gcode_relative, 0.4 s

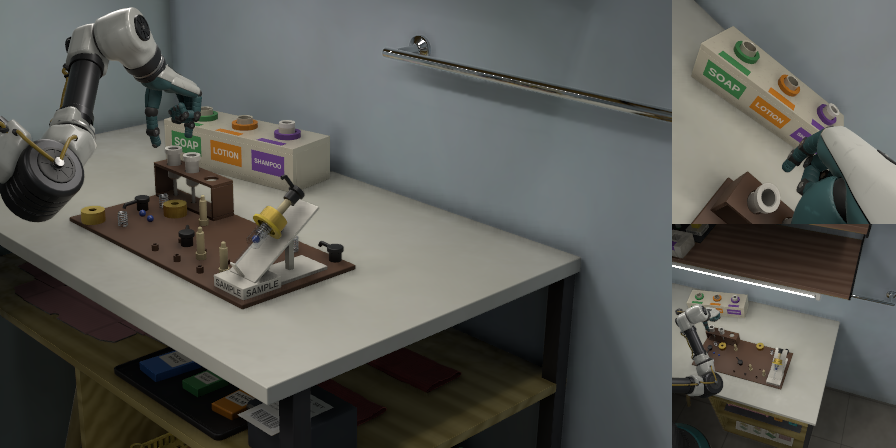R 480 -402 925, 0 0 -100, 96 -28 0, 39, tips 15 10 124, 15 84 126, 7 44 74, -10 40 66, -21 39 59. Base. Camera -1131 -1425 1469, 86 38 -35, 40 -91 0

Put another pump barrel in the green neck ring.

G91 G1 X0.6 Y0.4 Z-3.4 A0.0 B0.0 C0.0 S32.2
M100 (thumb) 0.0 5.5 0.0
M100 (index) 0.0 -5.3 0.0
